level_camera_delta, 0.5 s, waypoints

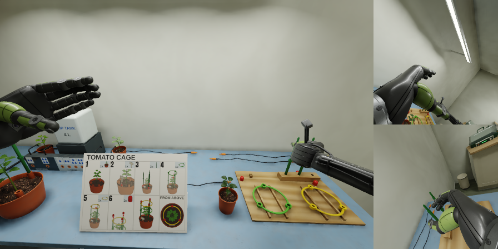R 496 363 568, 8 42 90, 100 1 -9, 31, tips 14 24 125, 24 70 125, 6 70 125, -10 40 66, -22 39 59. L -190 72 244, 100 -7 -2, 0 34 -94, 96, tips 15 12 123, 21 -106 124, 4 -106 125, -13 -107 122, -28 -104 102. Base. Head -18 25. Camera 1452, 0 42 91, 100 0 0

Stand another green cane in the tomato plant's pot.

R595530525500523500501t500500500i500500500m500500500r500500500l500500500 L500500500 B500500500
